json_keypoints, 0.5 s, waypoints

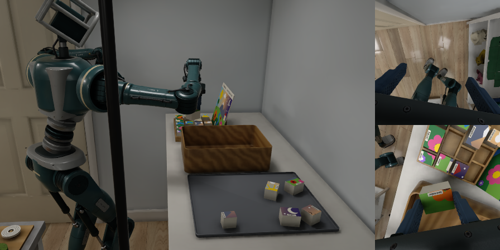R 470 -320 181, -1 -1 -100, 99 -17 -1, 55. L 379 263 191, 0 0 -100, 42 -91 0, 110. Base. Camera -613 -1199 630, 72 60 -35, 65 -76 1
{"right": {"points": [470.5, -319.3, 301.4, 432.9, -313.7, 181.6, 506.6, -326.4, 181.2]}, "left": {"points": [379.3, 263.0, 310.7, 406.2, 203.6, 190.8, 351.4, 321.6, 190.6]}, "base": [0.0, 0.0, 0.000]}

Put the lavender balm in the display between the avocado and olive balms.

{"right": {"points": [573.4, -216.6, 259.4, 540.9, -231.8, 139.3, 607.3, -201.6, 139.6]}, "left": {"points": [379.3, 263.2, 310.8, 406.2, 203.7, 190.9, 351.5, 321.6, 190.6]}, "base": [0.1, -0.1, 0.000]}
